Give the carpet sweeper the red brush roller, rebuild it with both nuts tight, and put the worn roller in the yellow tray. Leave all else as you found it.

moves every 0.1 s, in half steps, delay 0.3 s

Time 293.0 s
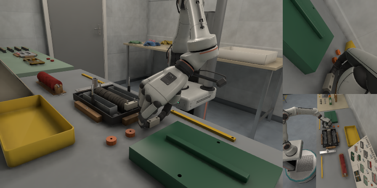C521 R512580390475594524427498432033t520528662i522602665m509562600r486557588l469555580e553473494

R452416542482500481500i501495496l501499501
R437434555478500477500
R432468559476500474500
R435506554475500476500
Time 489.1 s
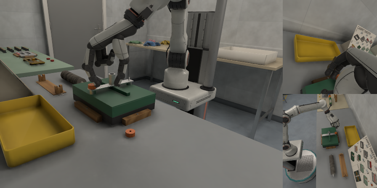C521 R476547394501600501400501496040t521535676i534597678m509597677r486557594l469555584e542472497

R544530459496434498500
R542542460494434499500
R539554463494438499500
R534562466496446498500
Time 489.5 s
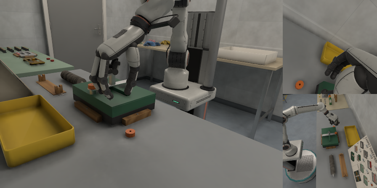C521 R487553383501600502418502443040t521535676i534597678m509597677r486557594l469555584e544470502

R521560478496464498500
R512548490496480498500
R504524499
hold
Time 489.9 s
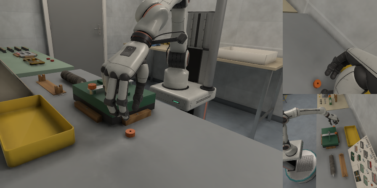C521 R495565374500600502450501413040t521535676i534597678m509597677r486557594l469555584e541472498

hold
hold
R496518501
R491536502
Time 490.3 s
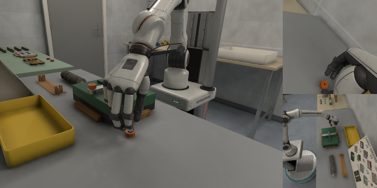C521 R495570373501600500455500411040t521535676i534597678m509597677r486557594l469555584e541472497

R494536502
R498522501
R500510503
hold
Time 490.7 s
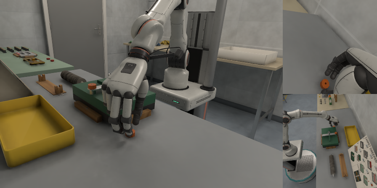C521 R494575373501600500455501411040t521535676i534597678m509597677r486557594l469555584e539474495

Rt501502500i500499500m500499500
Rt501507499i499497499m500497499r500501496l501501497
Rt501512498i499495499m500495499r500500496l501501496
Rt501511498i499495499r500500496
Rt500507499m500497500r500500496l501501497
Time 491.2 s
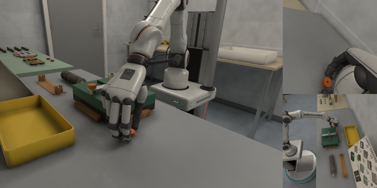C521 R494577373501600500455501411039t521536676i534596678m509597677r486557594l470556584e539474495

Rt500504500i500497500m500497500r500500496l501501497
R500496503i500496500r500501496l500501497
R500488503t501505499i500495499m500497499r499501496l500501497
R500476503t501506498i500494499m500497499r499501496l500501497
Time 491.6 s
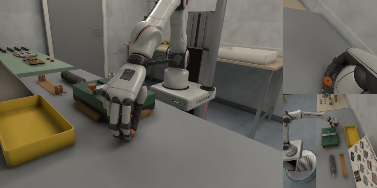C521 R494577373501600500455500411024t522547675i533592677m509592677r486557588l470557579e539474495

R501456502r499501496l500501497
R501446502i499494499r500501497l500501497
R500440503t501506499m500498500r500502498
R500446503r500502498
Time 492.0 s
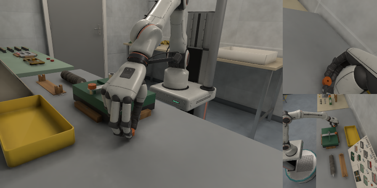C521 R494574373501600500455500411021t522547675i534591677m509589676r486558583l469559575e540473496

R500466503t501507499
Ri499494499m500498500r499501499
Rt501508498i499493499m500497500
hold
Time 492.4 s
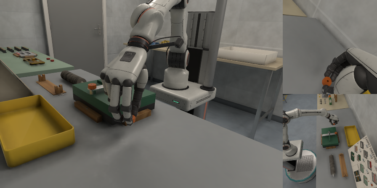C521 R494563373501600500455500411021t522547675i533590678m509588676r486560580l469559573e541471499

hold
Rt501509498i499492498m500497499
hold
Rt501508498i499493498
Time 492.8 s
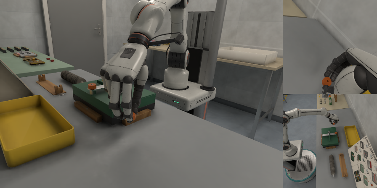C521 R494563373501600500455500411021t522547675i533590678m509588677r485561580l469559572e541472499

hold
Rm500498499
hold
hold
R496470542500494500500
